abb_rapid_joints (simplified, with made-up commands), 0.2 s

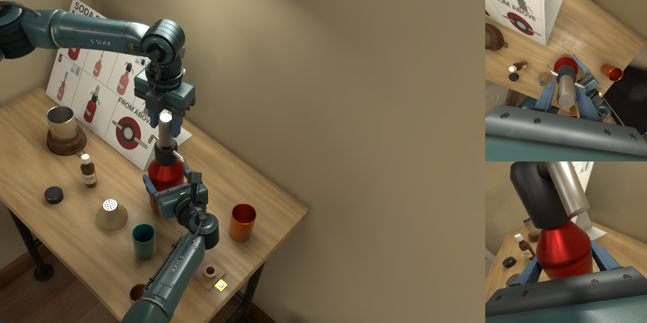R joints 49 -8 -49 41 -70 52 -88, 536 200 948, 1 97 -22, 100 -1 -1, 83. L joints 98 35 -86 80 -85 99 79, 536 196 1117, 1 0 -100, 56 -83 1, 41. Torso joints 460. Base. Camera 274 -410 1792, 41 51 -76, 86 -50 13
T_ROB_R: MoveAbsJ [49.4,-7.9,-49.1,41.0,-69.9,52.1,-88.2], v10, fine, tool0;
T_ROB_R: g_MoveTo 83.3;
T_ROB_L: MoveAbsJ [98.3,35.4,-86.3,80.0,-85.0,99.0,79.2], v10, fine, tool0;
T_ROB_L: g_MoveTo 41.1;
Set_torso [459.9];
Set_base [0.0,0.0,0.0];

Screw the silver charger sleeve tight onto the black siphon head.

T_ROB_R: MoveAbsJ [49.3,-7.8,-49.1,41.1,-69.9,52.1,-88.3], v10, fine, tool0;
T_ROB_R: g_MoveTo 72.0;
T_ROB_L: MoveAbsJ [98.4,35.3,-86.5,80.0,-85.0,99.0,96.3], v10, fine, tool0;
